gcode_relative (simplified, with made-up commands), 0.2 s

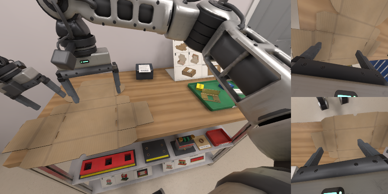R 404 7 1038, 0 0 -100, 0 100 0, 110. L 546 205 957, -4 -35 -94, -13 -93 35, 110. Base. Head -22 40. Camera 119 -32 1233, 71 -29 -64, -38 -93 0

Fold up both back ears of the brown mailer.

T2 G91 G1 X5.4 Y16.4 Z1.4 A6.6 B-0.8 C-0.2 S110.0
